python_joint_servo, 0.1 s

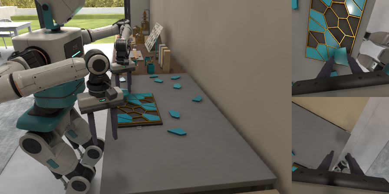R joints 111 80 -100 108 -83 100 -92, 390 -420 141, 0 0 -100, -86 -50 0, 55. L joints 102 33 -102 121 96 -81 30, 353 101 68, 0 1 -100, -83 -55 0, 54. Torso joints 297. Base. Camera 573 -956 568, -8 89 -45, 100 9 0
right.servo_j([1.946, 1.392, -1.738, 1.882, -1.447, 1.744, -1.604])
right.gripper.move(0.055)
left.servo_j([1.785, 0.573, -1.780, 2.111, 1.680, -1.410, 0.523])
left.gripper.move(0.054)
torso.move(0.297)
base.move(0.000, 0.000, 0.000)

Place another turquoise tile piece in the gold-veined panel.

right.servo_j([1.947, 1.392, -1.737, 1.883, -1.445, 1.744, -1.604])
left.servo_j([1.764, 0.446, -1.760, 2.058, 1.674, -1.400, 0.319])
left.gripper.move(0.045)
